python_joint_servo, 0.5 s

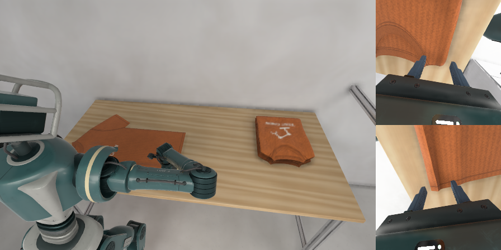R joints 90 90 -119 132 -115 65 -44, 295 -349 846, 10 1 -99, 99 4 10, 60. L joints 86 76 -119 141 -122 69 -17, 273 270 849, 9 0 -100, -100 -2 -9, 60. Torso joints 403. Base. Camera -308 -576 1751, 73 15 -67, 17 -99 -4
right.servo_j([1.570, 1.564, -2.079, 2.306, -2.003, 1.127, -0.775])
right.gripper.move(0.060)
left.servo_j([1.510, 1.330, -2.082, 2.464, -2.137, 1.211, -0.298])
left.gripper.move(0.060)
torso.move(0.403)
base.move(0.000, 0.000, 0.000)

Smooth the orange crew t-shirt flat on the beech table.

right.servo_j([1.651, 1.463, -1.972, 2.209, -1.730, 1.339, -0.853])
left.servo_j([1.620, 1.278, -1.977, 2.368, -1.790, 1.332, -0.437])
